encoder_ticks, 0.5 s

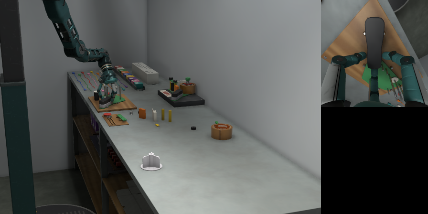R joints -48 24 58 -34 -100 -62, 386 255 850, 0 3 -100, -35 94 3, 44, tips 0 -31 152, 26 15 152, -25 14 152. Torso joints 820. Base. Camera -117 -2298 1526, 29 92 -27, 95 -30 0
1500,2316,2708,1659,915,1340,44,0,-31,152,26,15,152,-25,14,152,820,0,0,2048

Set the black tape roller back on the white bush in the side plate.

1500,2311,2737,1657,896,1326,46,0,-32,152,27,15,152,-27,16,153,820,0,0,2048
